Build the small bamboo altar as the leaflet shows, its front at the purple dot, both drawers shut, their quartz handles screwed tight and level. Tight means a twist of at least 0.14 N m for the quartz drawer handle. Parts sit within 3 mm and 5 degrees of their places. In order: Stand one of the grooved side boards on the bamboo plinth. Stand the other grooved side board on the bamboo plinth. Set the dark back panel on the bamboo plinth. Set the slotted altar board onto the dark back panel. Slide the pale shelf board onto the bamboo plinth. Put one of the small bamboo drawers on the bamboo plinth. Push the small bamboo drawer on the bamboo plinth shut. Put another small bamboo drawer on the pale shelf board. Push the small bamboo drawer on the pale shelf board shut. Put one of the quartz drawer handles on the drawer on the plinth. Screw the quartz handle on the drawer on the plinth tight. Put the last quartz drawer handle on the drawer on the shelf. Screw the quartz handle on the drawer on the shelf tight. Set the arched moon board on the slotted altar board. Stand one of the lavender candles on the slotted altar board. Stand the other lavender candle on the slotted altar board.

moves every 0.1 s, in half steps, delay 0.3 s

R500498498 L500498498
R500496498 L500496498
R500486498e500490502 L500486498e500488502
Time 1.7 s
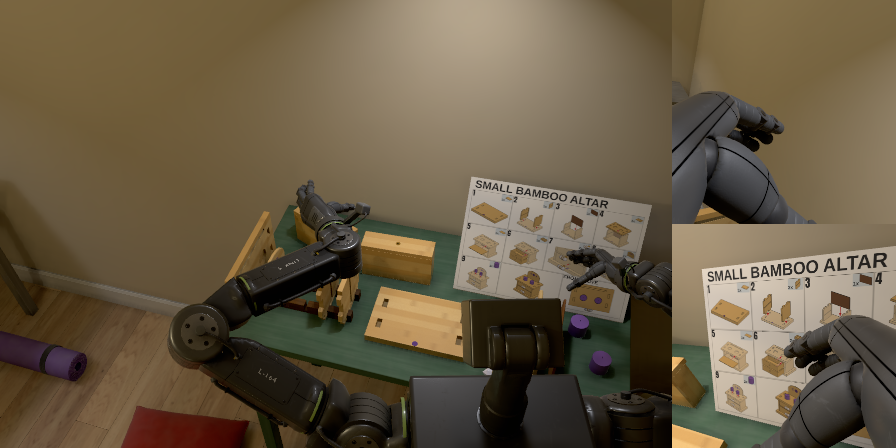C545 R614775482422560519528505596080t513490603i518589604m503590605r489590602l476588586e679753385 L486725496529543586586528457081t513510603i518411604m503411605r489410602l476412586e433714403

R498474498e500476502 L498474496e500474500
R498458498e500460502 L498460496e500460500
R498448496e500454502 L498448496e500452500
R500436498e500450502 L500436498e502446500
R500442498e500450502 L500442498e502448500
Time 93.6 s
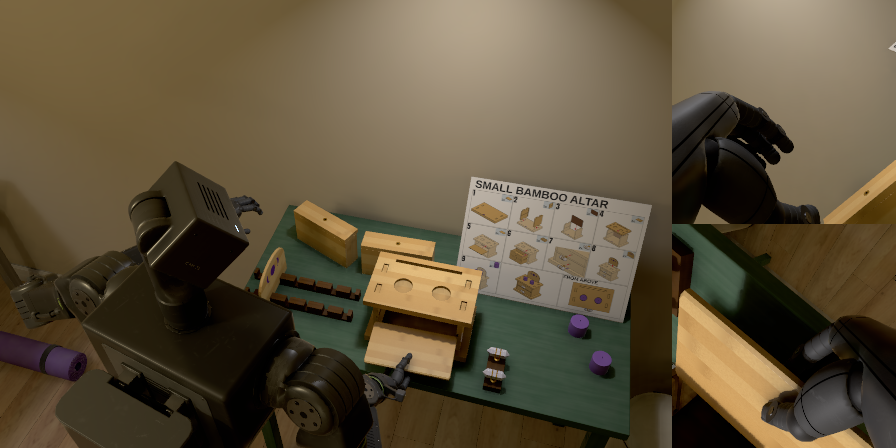C545 R525818457551493586521598496003t512532604i517549605m503547605r490543602l477544592e499779351 L436771527554571545446571454043t512489604i518433605m503433605r490433602l476431592e338751455

R506498507500500500500
R505498504500502500500
R501498503500504500500
R498498506500506500500
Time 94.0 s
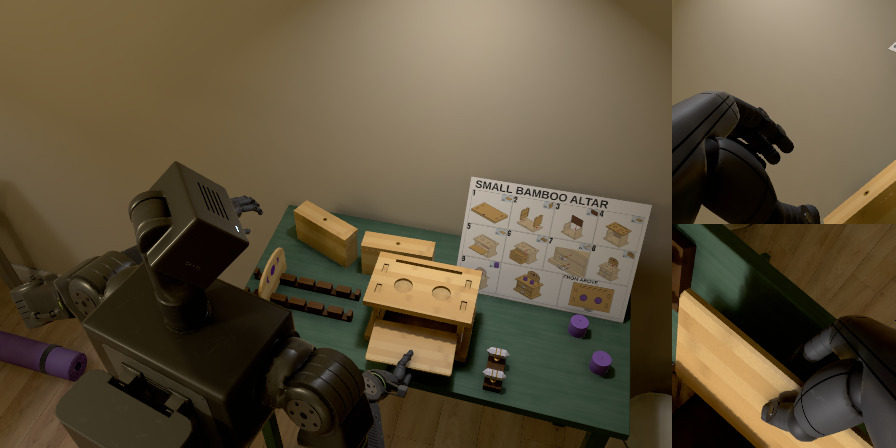C545 R526818459550493586521598496003t512532604i517549605m503547605r490543602l477544592e499780352 L436771527554571545446570454043t512489604i518433605m503433605r490433602l476431592e338751455

R496498505500508500500
R498498504
hold
hold
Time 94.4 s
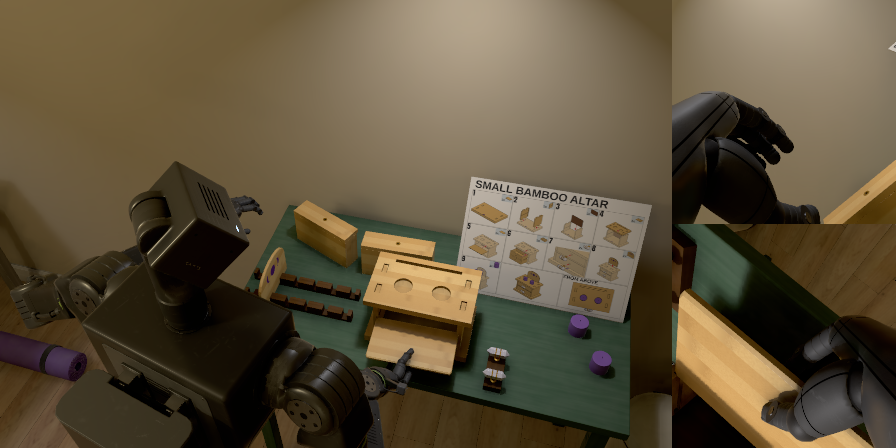C545 R526818460553493584521598495003t512532604i517549605m503547605r490543602l477544592e498780354 L436771527554571545446571454043t512489604i518433605m503433605r490433602l476431592e338751455

hold
R503500510
R506500522
R511498537
R515498543
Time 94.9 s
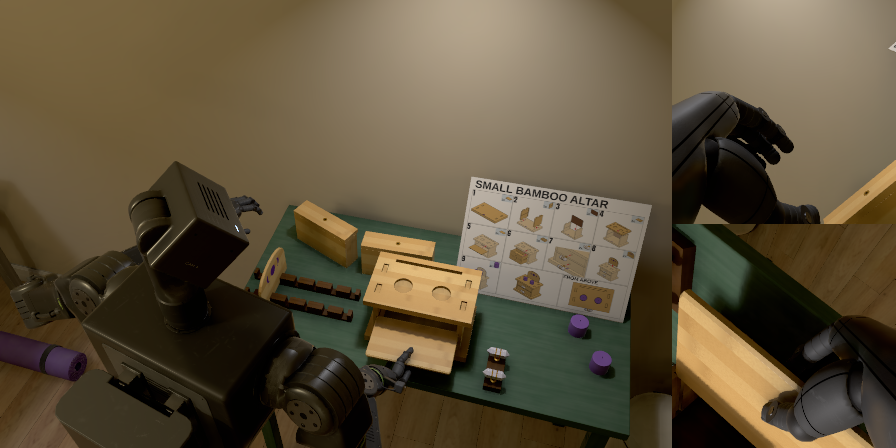C545 R526818460554493584521598495003t512532604i517549605m503547605r490543602l477544592e497781355 L436771527554571545446571454043t512489604i518433605m503433605r490433602l476431592e338751455

R516498550
R516498550
R516498550
R516498550
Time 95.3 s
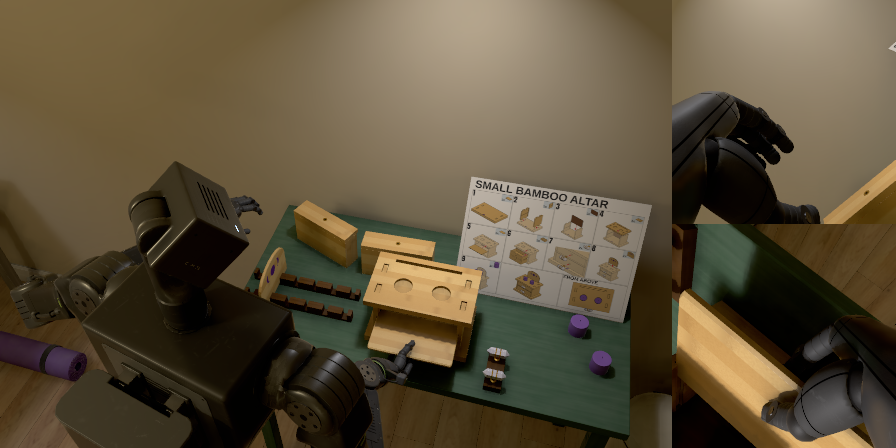C545 R528818467554493584521598495003t512532604i517549605m503547605r490543602l477544592e498782362 L436771527554571545446570454043t512489604i518433605m503433605r490433602l476431592e338751455

R516498550e512498555
R515498549498502499500e510496554
R515500543
R514500536
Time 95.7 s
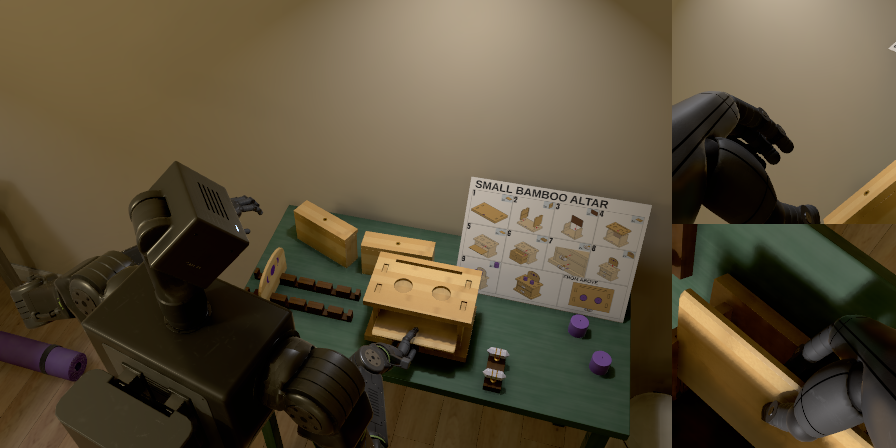C545 R531818476554493584521598495003t512531604i517549605m503546605r490543602l477544592e499782372 L436771527554571545446571454043t512489604i518433605m503433605r490433602l476431592e338751455

R508498527
R506498517
hold
hold
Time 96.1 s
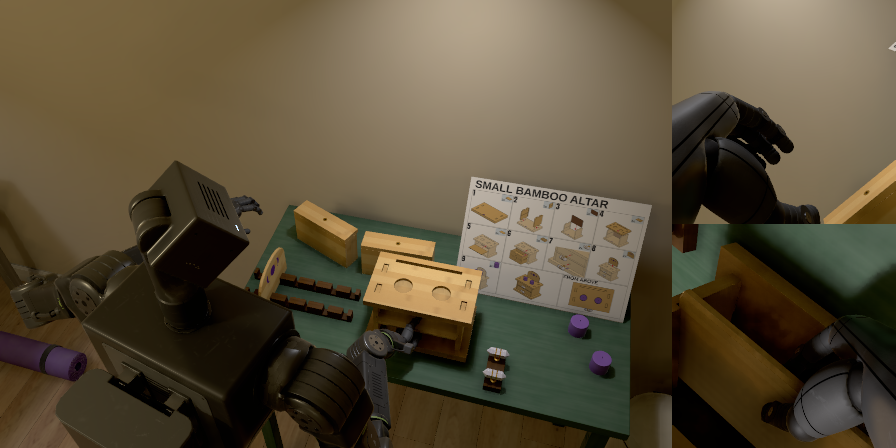C545 R533818484555493583521598494003t512531604i517548605m503546605r490543602l477544592e500781380 L436771527554571545446571454043t512489604i518433605m503433605r490433602l476431592e338751455

R501498498
hold
hold
R501500498t500506498i500496499m500499500r500499499
Rt500501500i500499500m500499500r500499500
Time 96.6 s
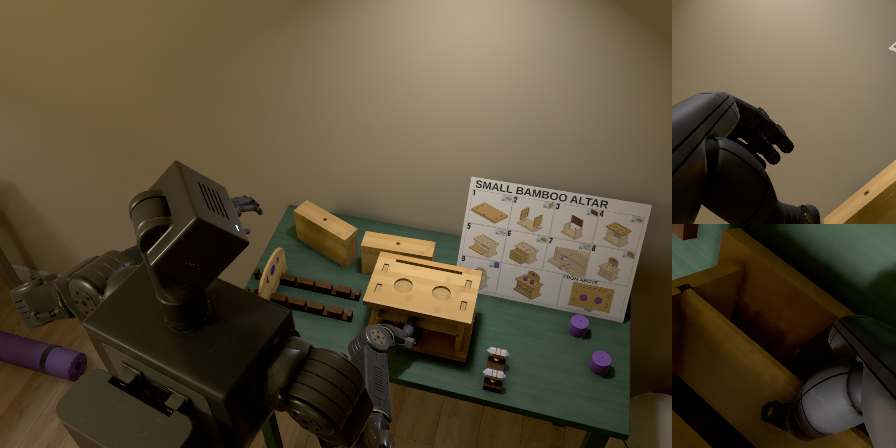C545 R534818486555493583521598494004t512531604i517549605m503547605r490543602l477544592e500781381 L436771527554571545446571454043t512489604i518433605m503433605r490433602l476431592e338751455

R501498498499500497500t500499500i500501500m500501500r500501500l500501500
R500498496t500499500i500502500m500502500r500502500l500502500
R496498490500500500500t500498500i500502500m500503500r500503500l500503500
R489500478501500503500t500497500i500503500m500503500r500503500l500504500
R478502454t500493500i500507500m500508500r500511500l500510500
R469502438i500505500r500511500
R470502436502500501500l500507500
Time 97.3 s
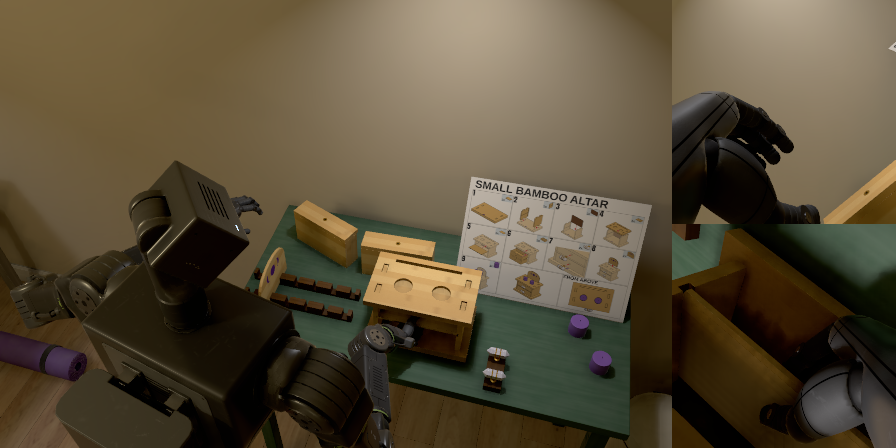C545 R533817485555493583522597494009t512529605i517551606m503549605r490546602l477546592e500782380 L436771527554571545446571454043t512489604i518433605m503433605r490433602l476431592e338751455

R477500452l500505500
R488500471
hold
Rl500501500
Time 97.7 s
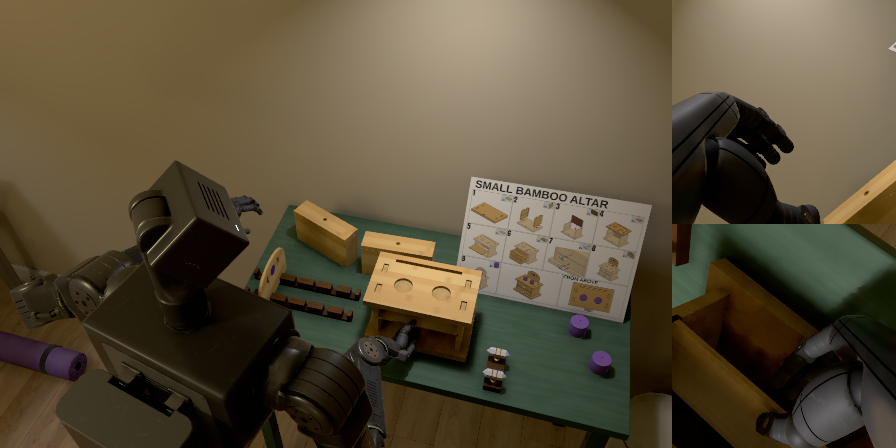C545 R528818475555494583520598494021t512522605i517557606m503556605r490557602l477556592e497782370 L436771527554571545446571454043t512489604i518433605m503433605r490433602l476431592e338751455

hold
hold
R502496490500494496500
R503494482498486488500
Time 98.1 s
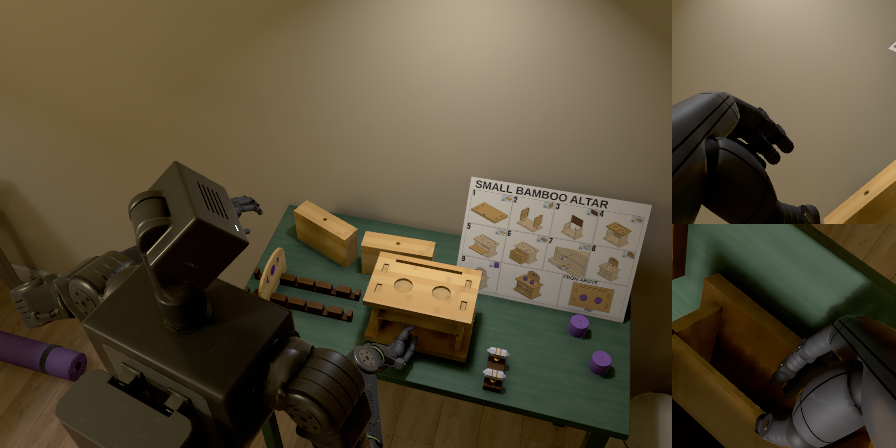C545 R527818474555493583521598494022t512522605i517557606m503556605r490557602l477558592e497782368 L436772527554571545446571454043t512489604i518433605m503433605r490433602l476431592e338751455

R505488467494474478500
R507482455491464470500t500498500i501502500m500502500r500502500l500502500e561478436
R511476446490456461500t500493500i501507500m500507500r500507500l500507500e576468425
R514470445491452458500t500498500i500502500m500502500r500502500l500502500
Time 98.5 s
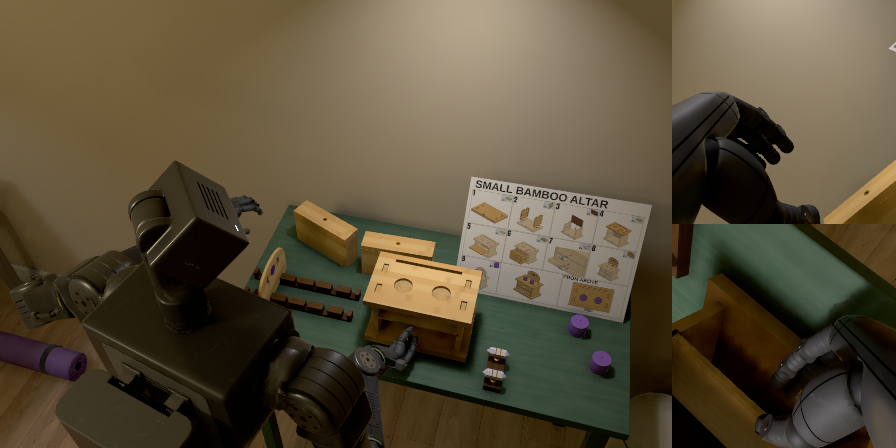C545 R527817471548491587527596494022t512522605i517557606m503556605r490557602l477558592e500782364 L436772527554571545446571454043t512489604i518433605m503433605r490433602l476431592e338751455

R516466446491448453500t500494500i500506500m500506500r500505500l500506500
R519460449492444451500t500499500i500501500m500501500r500501500l500501500
R523456453491442449500t500493500i500507500m500507500r500507500l500507500
R528452462493442449500t500489500i500511500m500511500r500511500l500511500
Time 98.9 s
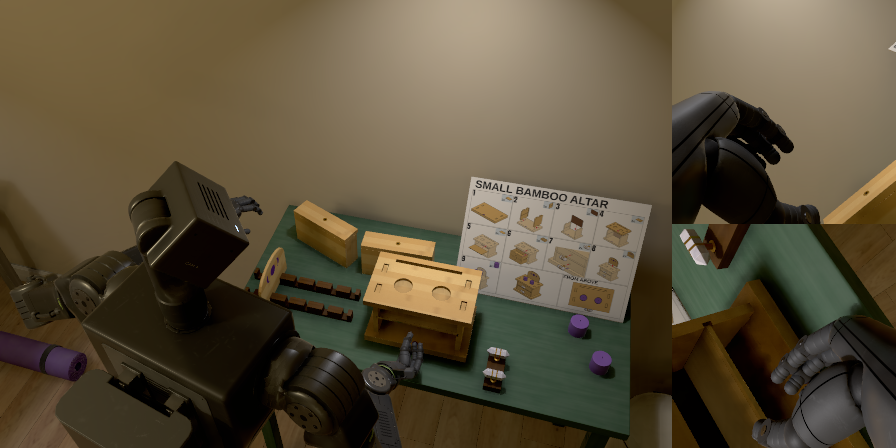C545 R528813464523489597548588498030t512518605i518561606m503560605r490561602l477563592e513775351 L436771527554571545446571454043t512489604i518433605m503433605r490433602l476431592e338751455

R531446472493444449500t500485500i500515500m500515500r500515500l500513498
R534442481494444450500
R537436494495444448500l500505498
R543432507495442448500
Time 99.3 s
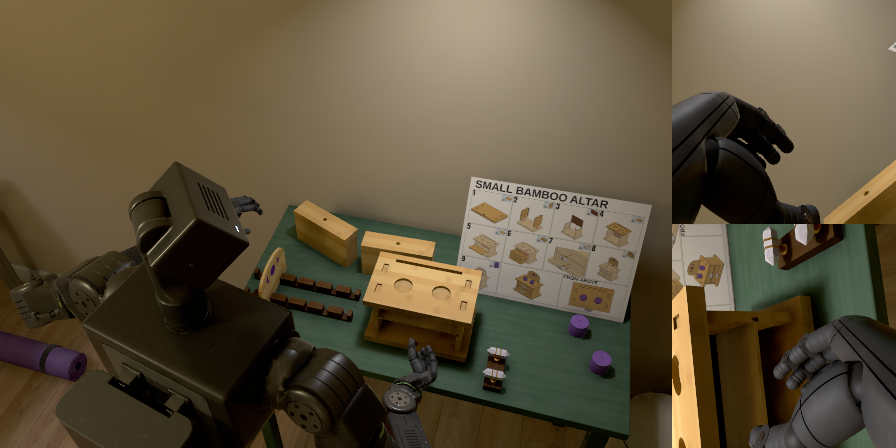C545 R532804456481495598572567517053t512507605i518573606m503573606r490573603l477575591e529762342 L436771527554571545446571454043t512489604i518433605m503433605r490433602l476431592e338751455

R547426523495442448500l500501500
R551422540495444448500
R551416560495446448500
R553416578493448448500e548466573
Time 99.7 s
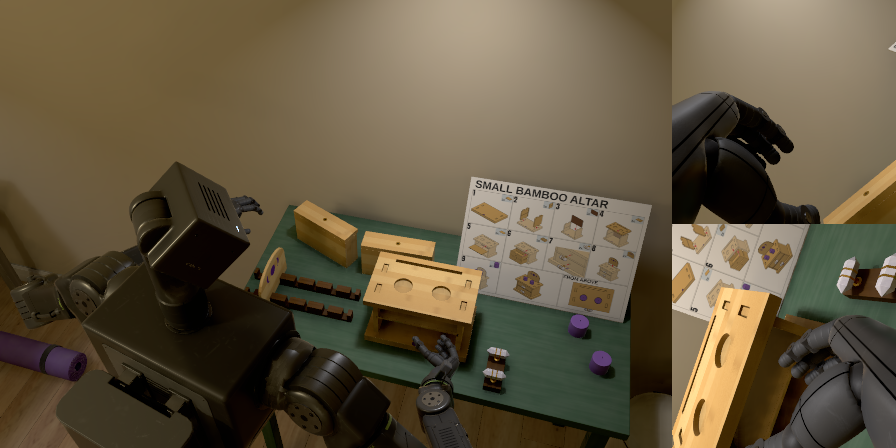C545 R538793456449509585579544543065t512500605i518578606m503578605r490579602l477580590e542749342 L436771527554571545446571454043t512489604i518433605m503433605r490433602l476431592e338751455

R552416599490450444500e544474598
R550420615486456440500e537484621
R544428626483462437500e529484641
R533438630479468435500
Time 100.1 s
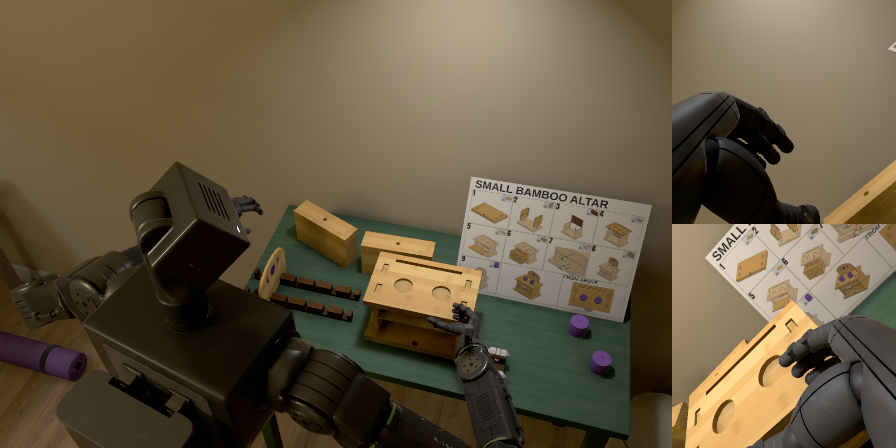C545 R546781466431528567573523564065t512500605i518578606m503578605r490579602l477580590e550742353 L436771527554571545446571454043t512489604i518433605m503433605r490433602l476431592e338751455

R521450628477472434500
R510462623473476433500
R500474612471480432500
R493482603471482434500
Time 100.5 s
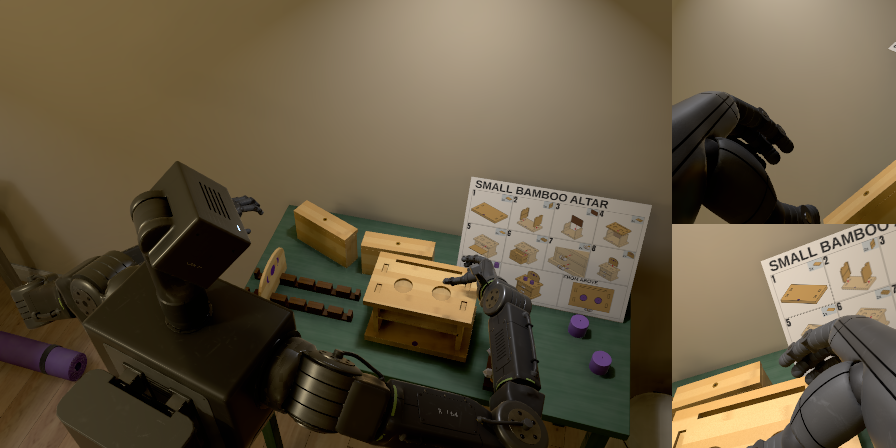C545 R553771488434560545560506579065t512500605i518578606m503578605r490579602l477580590e554739379 L436771527554571545446570454043t512489604i518433605m503433605r490433602l476431592e338751455

R487490585472486441500
R485494569473488450500
R485498548478492463500
R487500531485494474500
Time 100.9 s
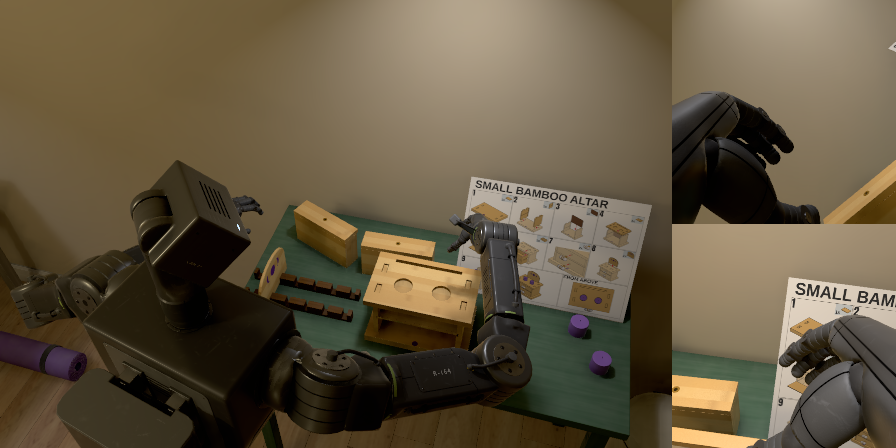C545 R555767509463590522549499587065t512500605i518578606m503578605r490579602l477580590e550732403 L436771527554571545446570454043t512489604i518433605m503433605r490433602l476431592e338751454

hold
hold
R496500498
hold
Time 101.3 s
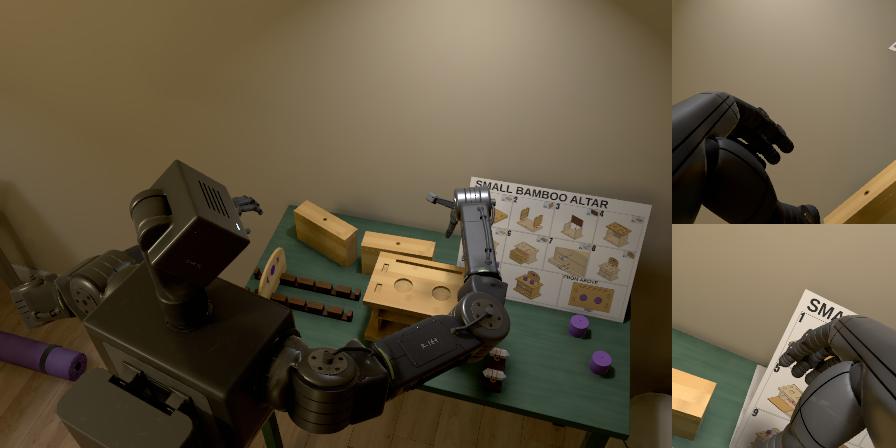C545 R554767515479597511545500589065t512500605i518578606m503578605r490579602l477580590e545728414 L436771527554571545446571454043t512489604i518433605m503433605r490433602l476431592e338751454

hold
hold
hold
hold
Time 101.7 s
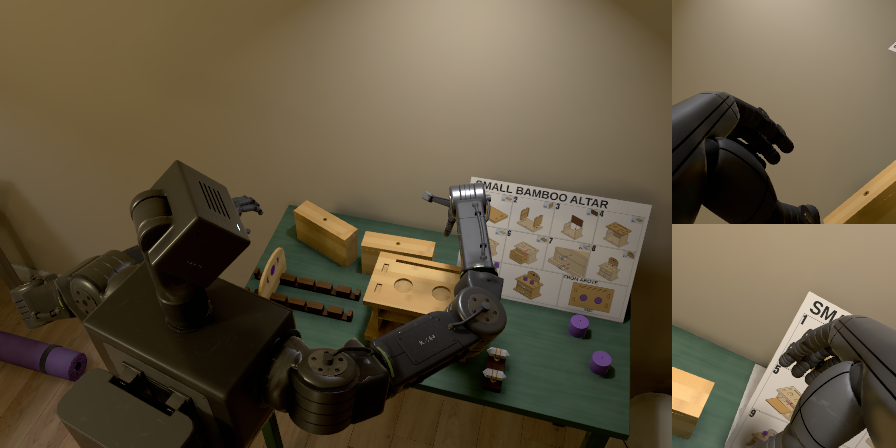C545 R553768516480597511545500589065t512500605i518578606m503578605r490579602l477580590e545728415 L436771527554571545446571454043t512489604i518433605m503433605r490433602l476431592e338751454

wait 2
B500500505
R499498497 B500500519
B501499537
B501499550
B501499555
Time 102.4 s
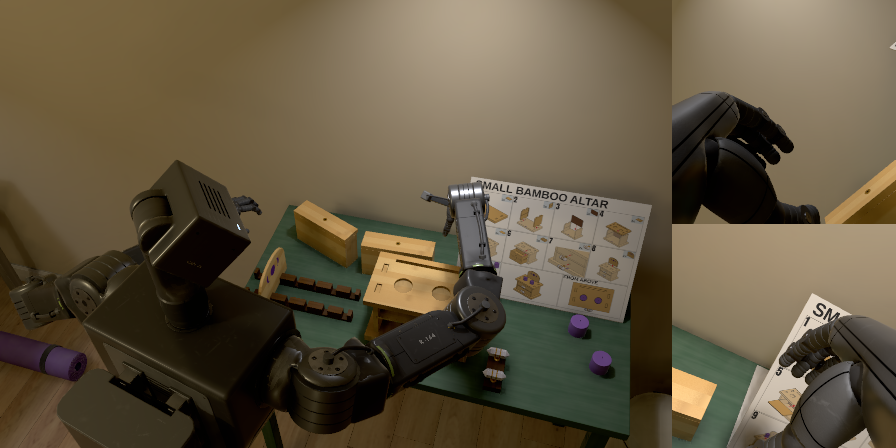C545 R550768518479597510543500590065t512500605i518578606m503578605r490579602l477580590e544728417 L433771527553571547447570453043t512489604i518433605m503433605r490433602l476431592e337751452

B501500550
B501500537
B500500519
hold
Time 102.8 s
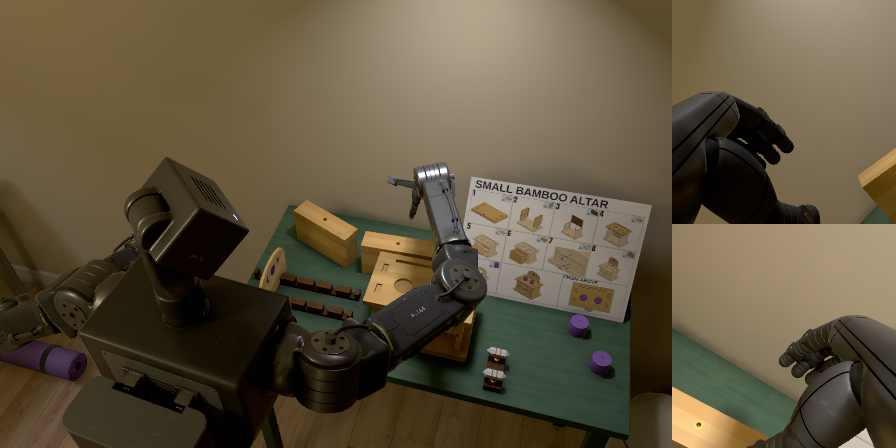C545 R528768536478597507528500596065t512500605i518578606m503578605r490579602l477580590e538728435 L411771526545571554455571445043t512489604i518433605m503433605r490433602l476431592e328751437

hold
hold
hold
hold
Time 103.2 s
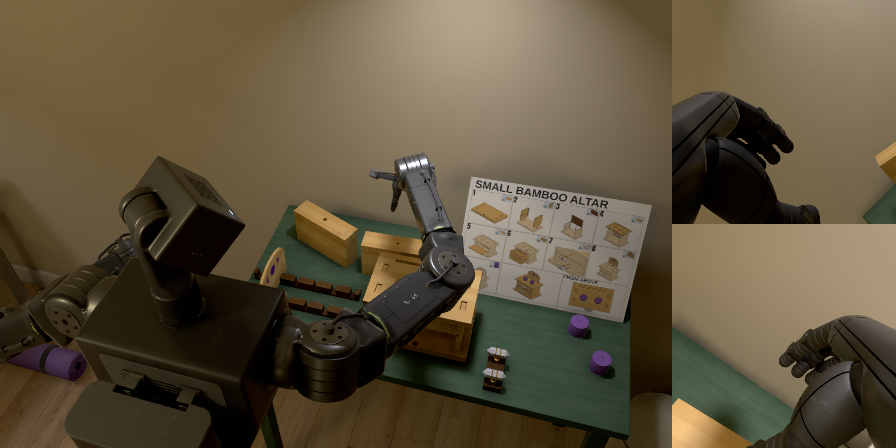C545 R523767539478597506525500597065t512500605i518578606m503578605r490579602l477580590e536728438 L406771525543571556457571444043t512489604i518433605m503433605r490433602l476431592e326751434

R499500497 L499500497
R501508496e498510503 L499508497e501510503
R501524496e498526503 L501524496e501526503
R499540497e498542503 L501540498e501542503
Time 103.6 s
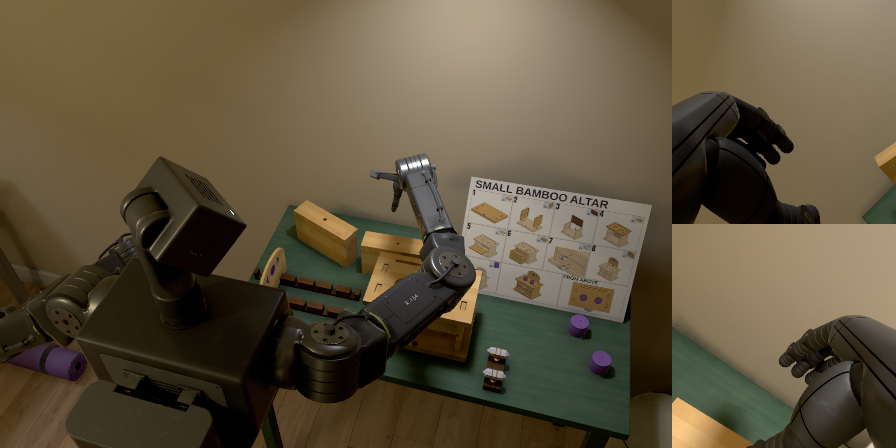C545 R523768539478597506525500597065t512500605i518578606m503578605r490579602l477580590e536728438 L406772526543571556457571444043t512489604i518433605m503433605r490433602l476431592e326751434

R501554498e496552502 L501554498e503554502
R501560498e495556504 L501562498e504558501
R499558497e496556502 L499558497e504556501
R499554497e496554502 L499554497e502554501
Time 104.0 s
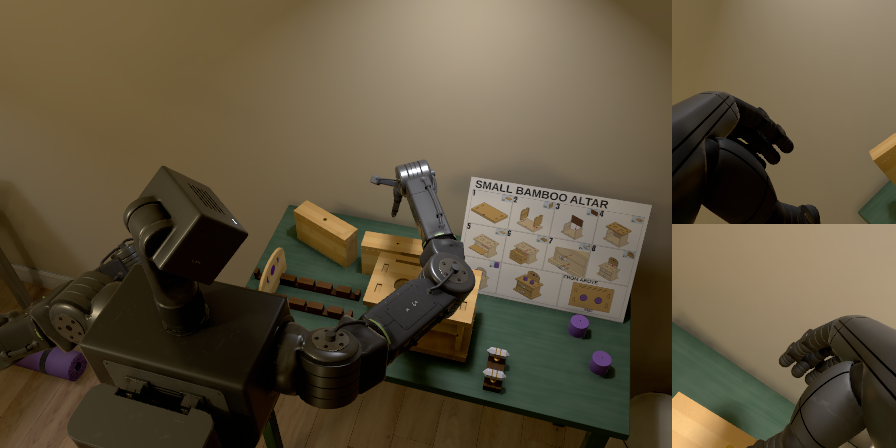C545 R523776539478597506525500597065t512500605i518578606m503578605r490579602l477580590e536734438 L406780526543571556457571444043t512489604i518433605m503433605r490433602l476431592e326757434

R499550497e498552503 L499550497e501552503
R502552497e498552503 L501550496e501554503
R501552498e498554503 L501550498e501554503
R501552498e496554502 L501552498e501554503
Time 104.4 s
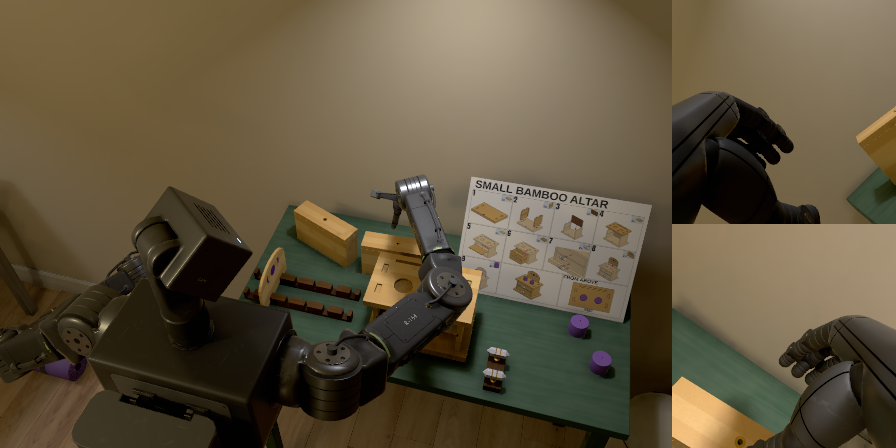C545 R523786539478597506525500597065t512500605i518578606m503578605r490579602l477580590e536744438 L406790526543571556457571444043t512489604i518433605m503433605r490433602l476431592e326767433

R499550497e496554502 L501552498e501552503
R501548496e499550502 L499550497e501550503
R501542496e499548502 L499542497e498546503
R499530497e501538503 L499528497e495536507
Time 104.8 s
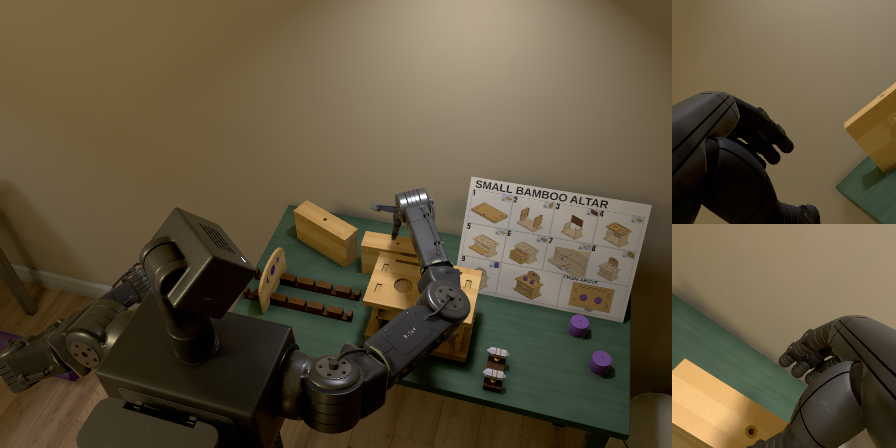C545 R523794539478597506525500597065t512500605i518578606m503578605r490579602l477580590e536753438 L406798526543571556457571444043t512489604i518433605m503433605r490433602l476431592e327777433

R499514497
hold
hold
hold
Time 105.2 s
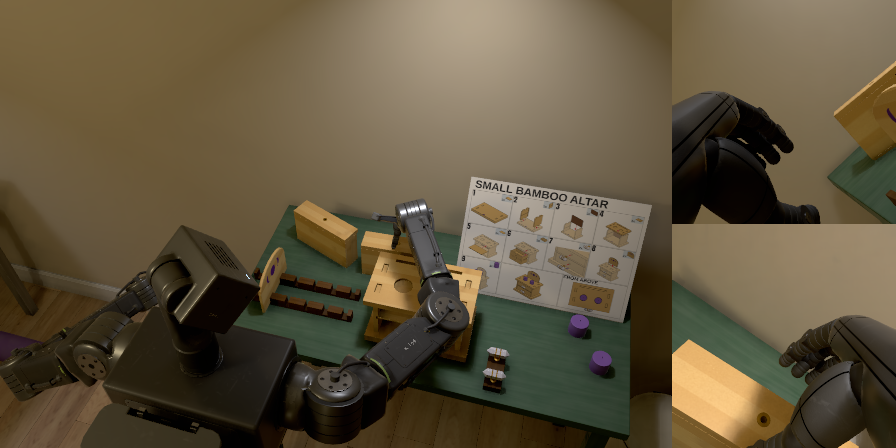C545 R523800539478597506525500597065t512500605i518578606m503578605r490579602l477580590e536760438 L406804526543571555457570444043t512489604i518433605m503433605r490433602l476431592e326783434

hold
R501506498
R501514498
R501526498500502500500
R501534498
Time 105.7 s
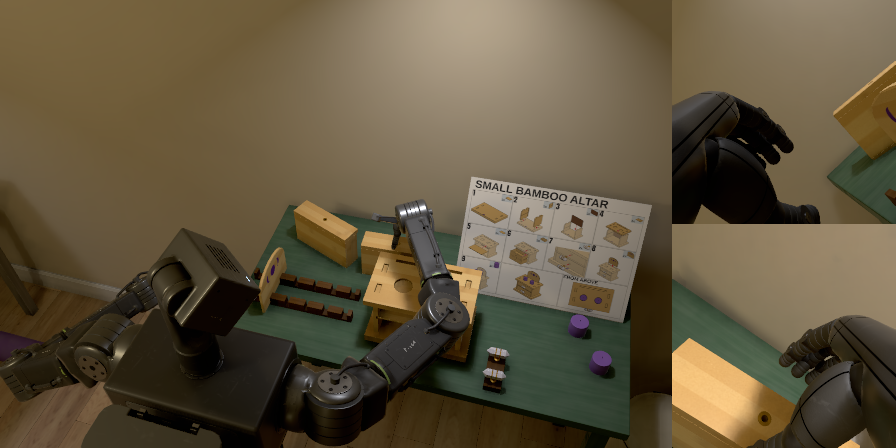C545 R523800539478597506525500597065t512500605i518578606m503578605r490579602l477580590e536760438 L406804526543571556457571444043t512489604i518433605m503433605r490433602l476431592e326783434

R501534498
R501530498t500502500i500499500m500497500r500498500l500498501
R501518498t500504500i500496500m500495500r500496500l500496502
R501510498r500496500l500496502
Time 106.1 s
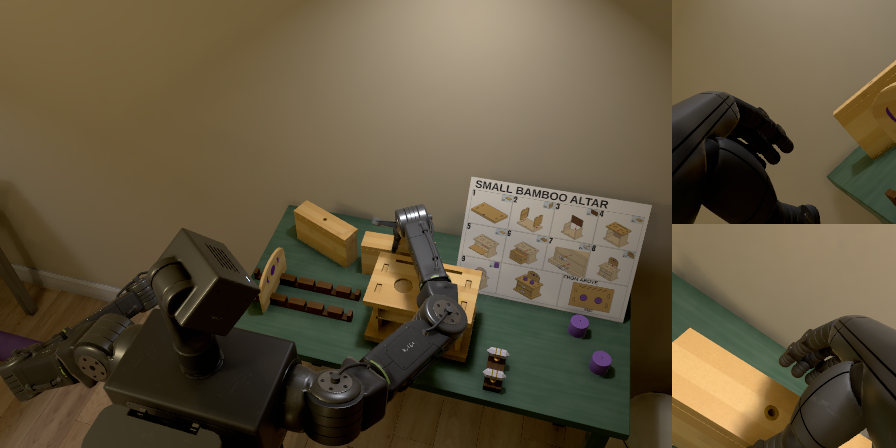C545 R523807539478597506526500597065t512500605i518578606m503578605r490579602l477580590e535763438 L406804526543571556457571444043t512489604i518433605m503433605r490433602l476431592e326783434

Rt500504500i500496500m500495500r500495500l500496501
R499502497t500504500i500496500m500495500r500495500l500494500
Rt500504500m500495500r500495500
R499500497t500501500i500496500m500495500r500495500l500498499
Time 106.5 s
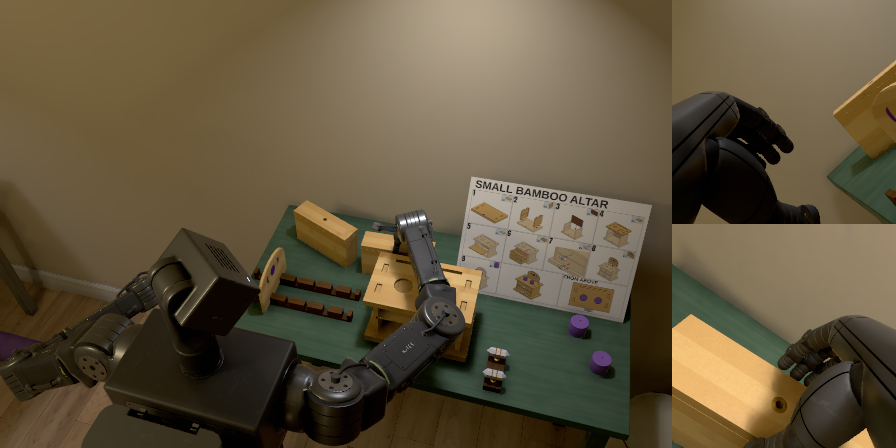C545 R524809539478597506526500597057t512504605i518574606m503573605r490574602l477574592e534764438 L406804526543571556457571444043t512489604i518433605m503433605r490433602l476431592e326783434

Rt500499500i500496500m500499500r500495500l500497500
Ri500496500r499500500l500494500
Ri500496500m500501500r500501500
Ri500495500l500501500
Rt500501500i500495500l500502500
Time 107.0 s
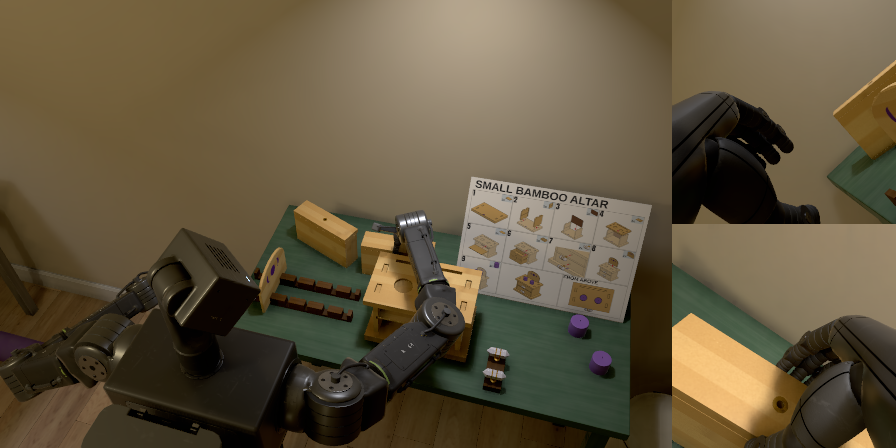C545 R524809539478597506526500597052t512504605i518569606m503569606r490568602l477569592e534764438 L406804526543571556457571444043t512489604i518433605m503433605r490433602l476431592e326783434

Rt501509500i500497499m500497499r500499500l500499500
Rt501519499i500493499m500495499r500498500l500499500
Rt502526497i500489498m500493499r500497500l500499500
Rt501523497i499488498r500497499l500498500
Rt501524497i499485498m500492499
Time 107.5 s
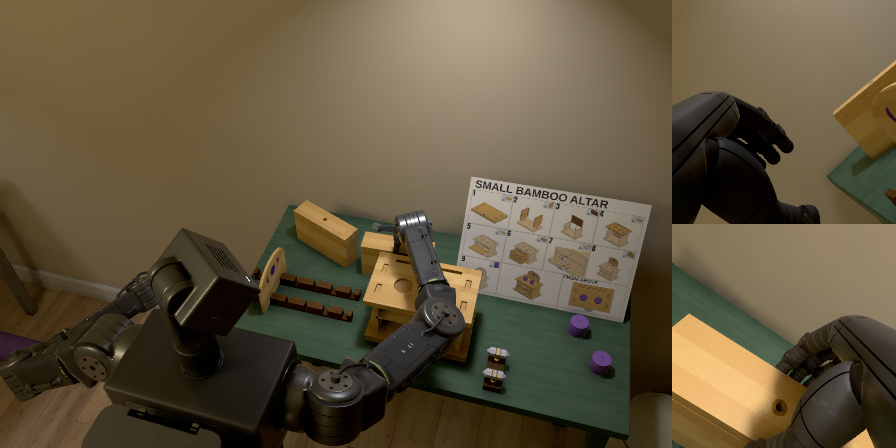C545 R524809539478597506526500597051t512504604i518567605m503568605r490569602l477567592e534764438 L406804526543571556457571444043t512489604i518433605m503433605r490433602l476431592e326783434

Rr500497500
Rl500497500
R499488497
R499474497
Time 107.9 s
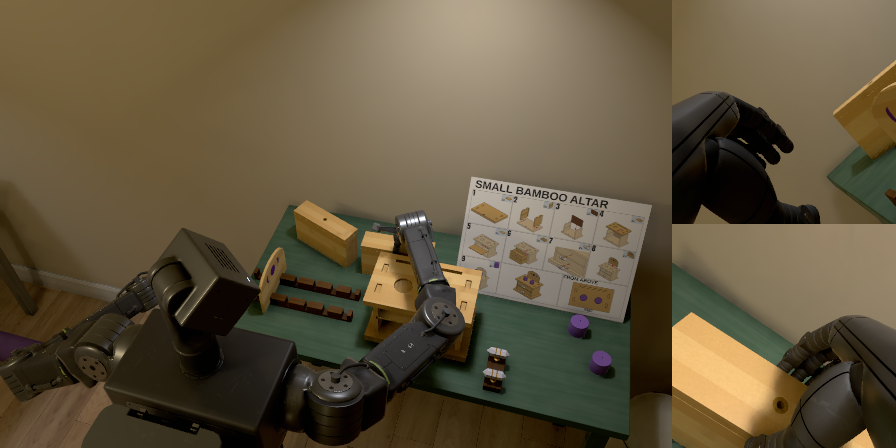C545 R524809539478597506526500597049t513506604i517567605m503567605r490568602l477567592e534764438 L406804526543571556457571444043t512489604i518433605m503433605r490433602l476431592e326783434

R499442497
R499414497
R501394496
R501388496
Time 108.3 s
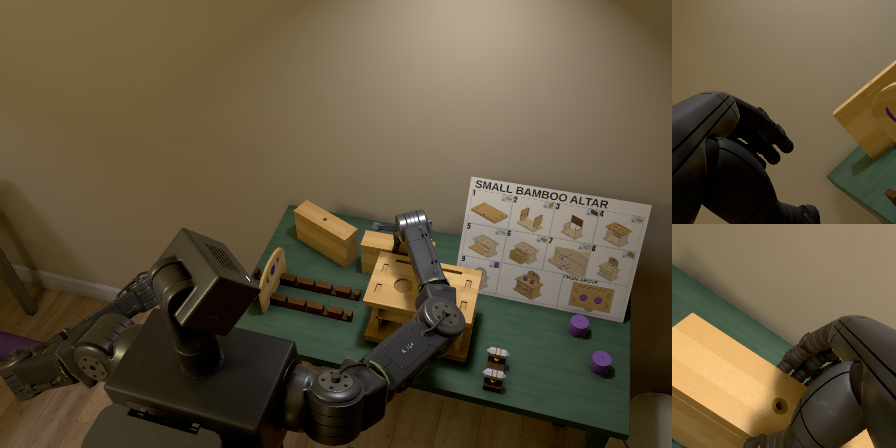C545 R523807539478597506526500597049t513506605i517567606m503567605r490567602l477566592e535763438 L406804526543571555457570444043t512489604i518433605m503433605r490433602l476431592e326783434

R501390491506498499500
R502398482514494497500t499525497r500497499l501498500e528464483
R509414462531488497500
R513432441547484495500
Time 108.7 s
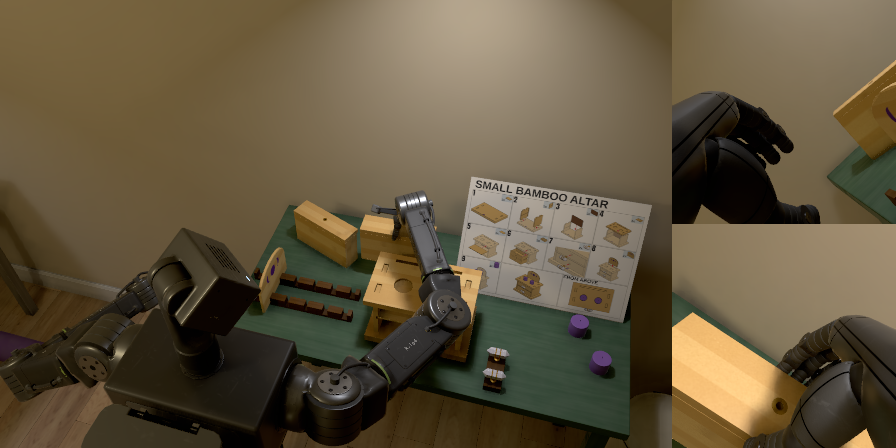C545 R523787539478597507526499597048t513506605i517567606m503567605r490567602l477566592e538755439 L406804526543571556457571444043t512489604i518433605m503433605r490433602l476431592e326783434

R514446422559480495500
R512454411568478493500
R506458402572480494500
R500462393572480494500
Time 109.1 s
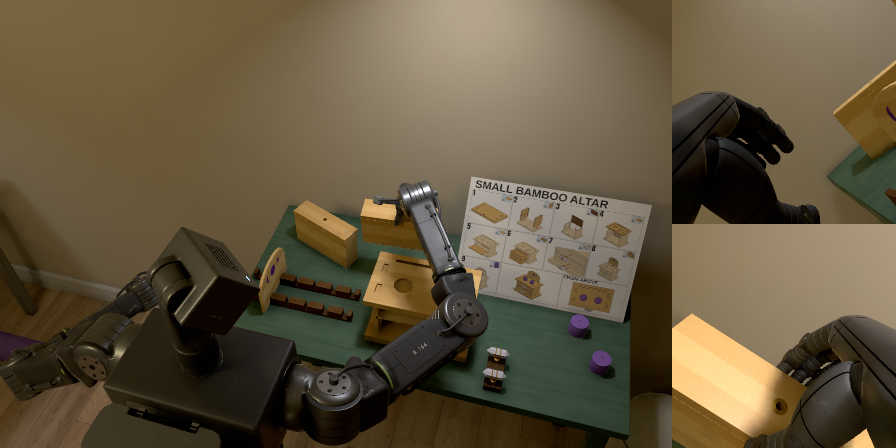C545 R525774533480595525519479596049t512505605i517566606m503567605r489566602l477566591e549756425 L406804526544571555457571444043t512489604i518433605m503433605r490433602l476431592e326783434

R491470382573482492500
R482478374573482492500
R473488373566484492500
R471496379558486489500
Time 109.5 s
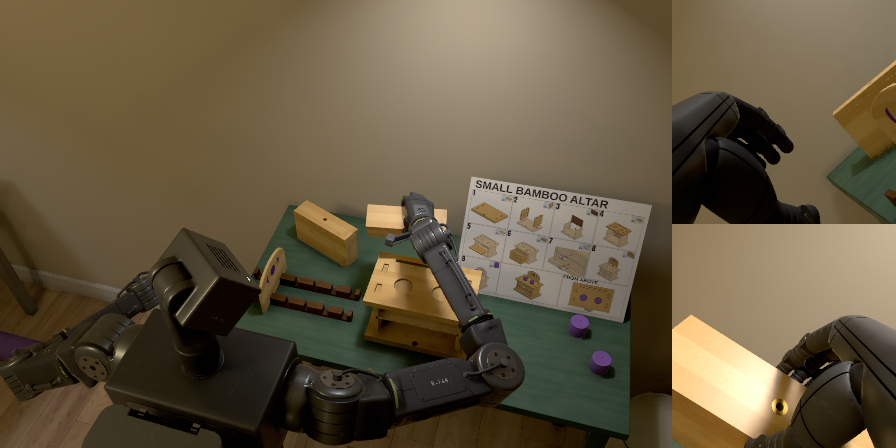C545 R526765515480573565506434575049t512505605i517566606m503566605r489566602l477565591e558763399 L406804525544571555456571444043t512489604i518433605m503433605r490433602l476431592e326783434

R470508380554492488500
R467520371552496487500
R465532360551502486500
R459544354548506487500
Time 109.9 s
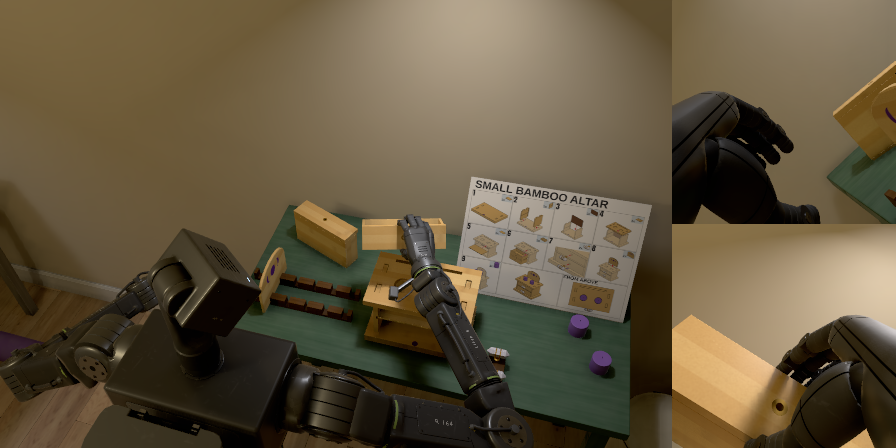C545 R521763494477545586496411545049t512505605i517566606m503566605r489566602l477565591e551779376 L406804525544571555456571444043t512489604i518433605m503433605r490433602l476431592e326783434

R457556357543510486500t498525497i500487498m501494499r500498500l500498500
R455570363536512486500
R459582373529514486500e331514392
R460594381522516489500e341494411
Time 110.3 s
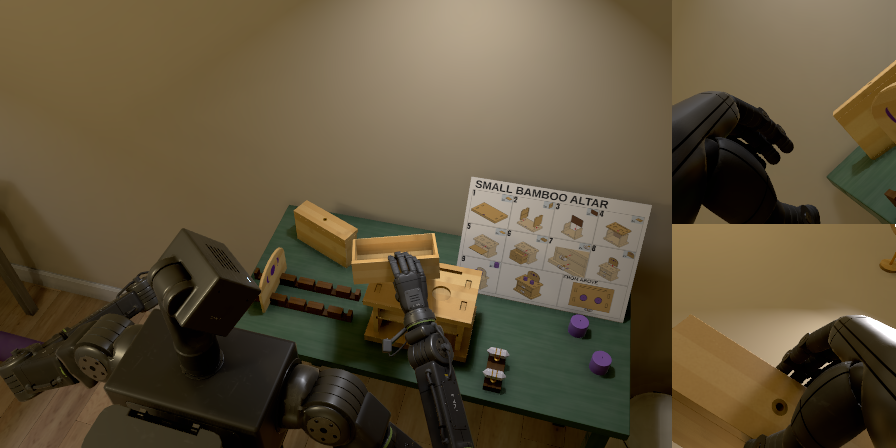C545 R516767472480523595490403521049t512505605i517566606m503566605r489566602l477565591e526796351 L406804525544571555456571444043t512489604i518433605m503433605r490433602l476431592e326783434

R467606393518518491500
R478620405514518497500
R493632425511518502500e425494483
R512640447508518510500e472508505 L501500498
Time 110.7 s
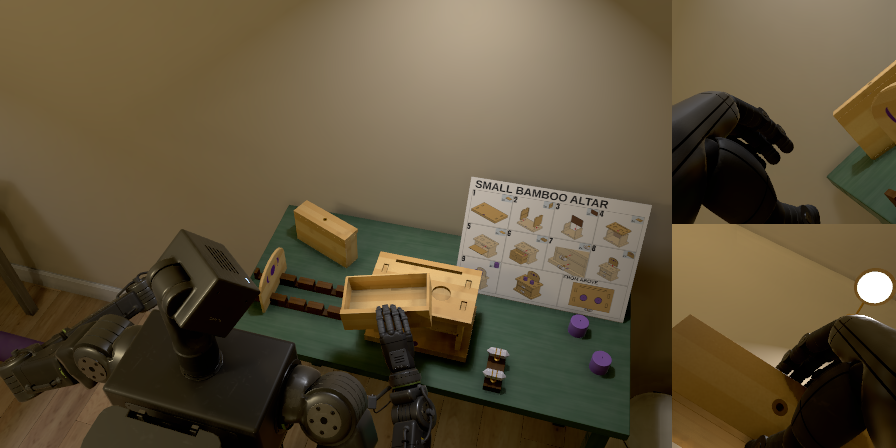C545 R508784448493505600482402504049t512505605i517566606m503566605r489566602l477565591e498797334 L406804525544571556457571444043t512489604i518433605m503433605r490433602l476431592e326783434

R532638471506516516500
R549628495504514522500
R553604514503510521500
R545572530500506517500
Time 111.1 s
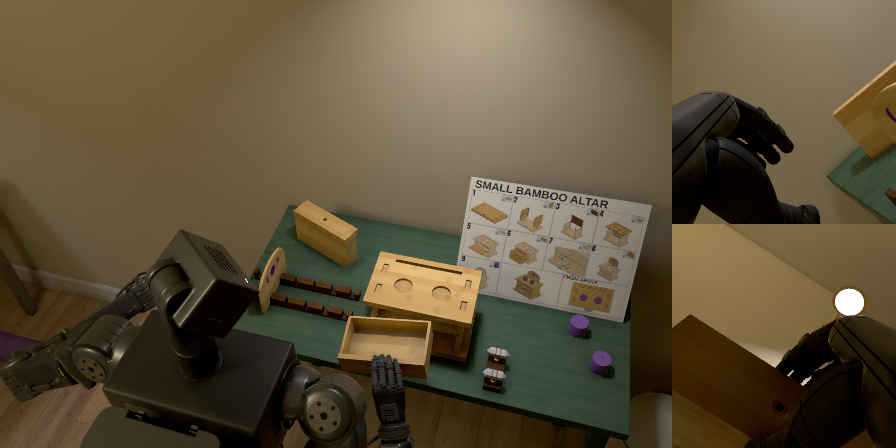C545 R509804438502500600486401500049t512505605i517566606m503566605r489566602l477565591e489798334 L406804525544571556457571444043t512489604i518433605m503433605r490433602l476431592e326784434

R533544537
R520522535499502504500
R512510525
R505502513
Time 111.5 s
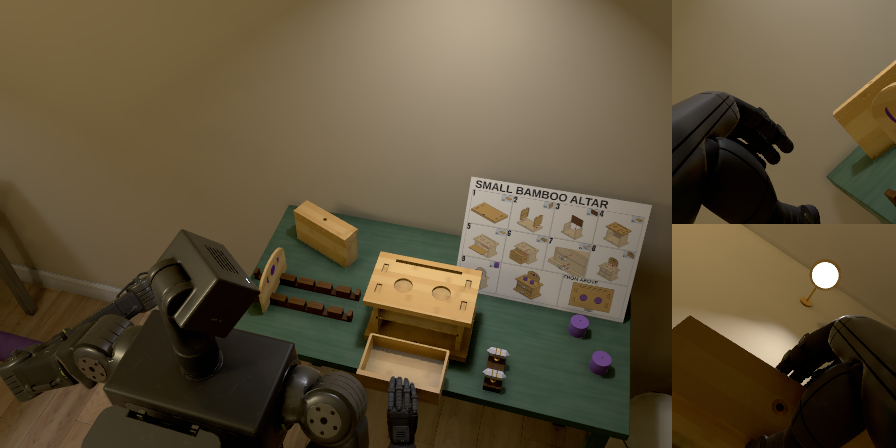C545 R518822442508498600498400498049t512505605i517566606m503566605r489566602l477565591e491805344 L406804525543571556456570444043t512489604i518433605m503433605r490433602l476431592e326783434

hold
hold
hold
R499498502500502500500
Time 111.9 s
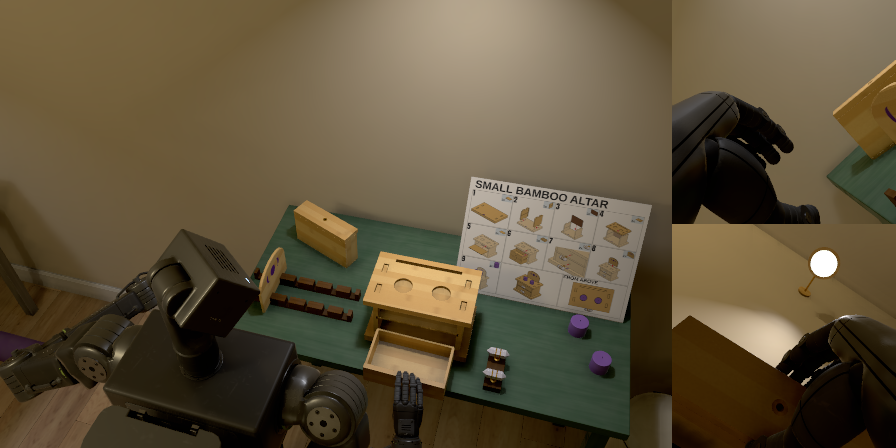C545 R519823446509499600498400499049t512505605i517566606m503566605r489566602l477565591e492807347 L406804525543571556457571444043t512489604i518433605m503433605r490433602l476431592e326784434

R498498503498502499500e506498499
R494498505498504499500e509496497
R495498507498504499500e509496497
R499500512e507502505
R503500517
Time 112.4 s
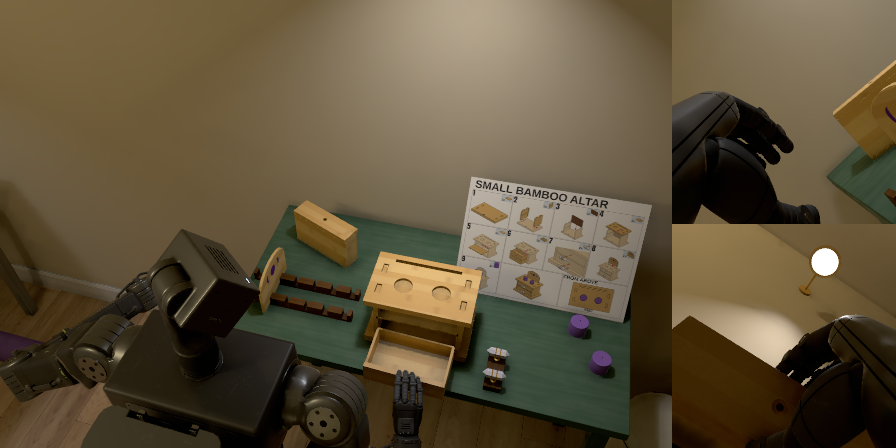C545 R519823446510500600498400500049t512505605i517566606m503566605r489566602l477565591e493807347 L406804525543571556457571444043t512489604i518433605m503433605r490433602l476431592e326783434

R505500521
R507500522
R506502519
R504502515
